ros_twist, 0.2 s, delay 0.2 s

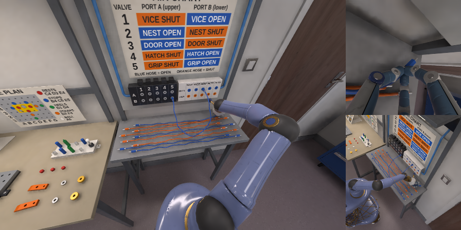R 648 -340 42, 56 -44 -70, -24 -90 37, 1, tips 0 -7 147, 7 5 147, -7 7 148. Base. Head -10 41. Camera 24 136 616, 74 -13 -66, -18 -98 0

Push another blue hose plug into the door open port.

twist: {linear: {x: -0.164, y: 0.034, z: 0.137}, angular: {x: 0.00, y: -0.03, z: 0.47}}
gripper: {position: 0.001}
thumb: {thumb_x: 0.000, thumb_y: 0.000, thumb_z: 0.000}
index: {index_x: 0.000, index_y: 0.000, index_z: 0.000}
middle: {middle_x: 0.000, middle_y: 0.000, middle_z: 0.000}
cmd_vel: {linear: {x: 0.000, y: 0.000}, angular: {z: 0.00}}
head: {pan: 0.00, tilt: 0.00}
